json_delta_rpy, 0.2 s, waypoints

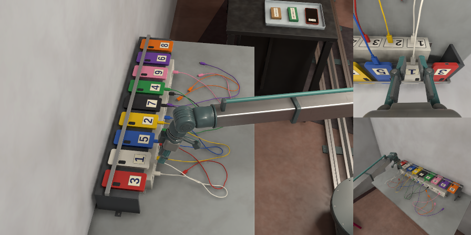R 1065 291 144, 34 2 -94, -7 100 0, 25. Base. Camera 903 1226 1434, 8 -66 -75, -99 -11 0

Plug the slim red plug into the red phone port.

{"arm": {"position": {"x": -38.4, "y": -12.4, "z": 2.6}, "rotation": {"roll": 0.0, "pitch": -0.6, "yaw": 11.1}}, "base": {"forward": 0.0, "left": -0.2, "turn_left": 0.0}}
